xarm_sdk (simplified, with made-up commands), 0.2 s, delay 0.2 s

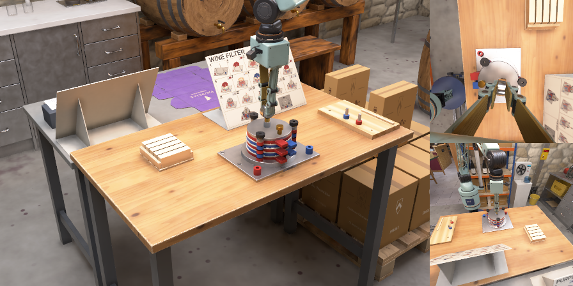R 756 320 171, 0 0 -100, 98 -18 0, 21. Camera -432 1355 899, 72 -49 -48, -57 -82 -2
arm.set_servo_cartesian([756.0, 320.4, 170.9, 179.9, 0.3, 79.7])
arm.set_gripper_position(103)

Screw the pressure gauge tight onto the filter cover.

arm.set_servo_cartesian([755.6, 321.2, 171.8, 180.0, 0.2, 77.2])
arm.set_gripper_position(81)
